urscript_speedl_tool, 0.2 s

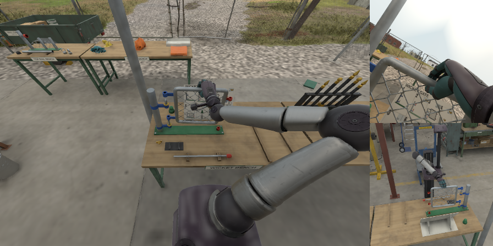R 87 420 604, -21 61 77, -3 -79 62, 17, tips 15 29 124, 20 62 125, 5 61 125, -12 59 122, -27 60 109. Base. Head 0 50. Camera 1612, 0 77 64, 100 0 0

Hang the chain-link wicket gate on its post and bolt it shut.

speedl(in_tool([-0.002, -0.013, 0.001, 0.00, 0.00, 0.00]), a=5)
rq_move(249)
set_thumb([0.000, 0.000, 0.000])
set_index([0.000, 0.000, 0.000])
set_middle([0.000, 0.000, 0.000])
set_ring([0.000, 0.000, 0.000])
set_little([-0.008, 0.005, 0.003])
set_base([0.000, 0.000, 0.00])
set_head([0.00, 0.00])
